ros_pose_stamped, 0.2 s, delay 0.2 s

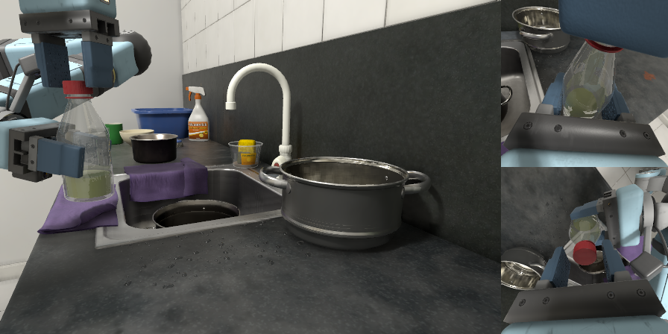R 602 183 414, 0 0 -100, -99 -14 0, 50. L 604 184 315, 95 25 -20, 26 -97 -1, 52. Camera 953 -129 395, -35 91 -22, 93 36 0
right_pose: {position: {x: 0.6020, y: 0.1829, z: 0.4140}, orientation: {x: -0.756, y: 0.654, z: 0.000, w: 0.001}}
right_gripper: {position: 0.0502}
left_pose: {position: {x: 0.6040, y: 0.1838, z: 0.3148}, orientation: {x: -0.769, y: -0.099, z: -0.625, w: 0.084}}
left_gripper: {position: 0.0524}

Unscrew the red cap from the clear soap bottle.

right_pose: {position: {x: 0.6025, y: 0.1825, z: 0.4086}, orientation: {x: -0.756, y: 0.654, z: -0.001, w: 0.002}}
left_pose: {position: {x: 0.6037, y: 0.1838, z: 0.3153}, orientation: {x: -0.769, y: -0.099, z: -0.626, w: 0.084}}
left_gripper: {position: 0.0478}
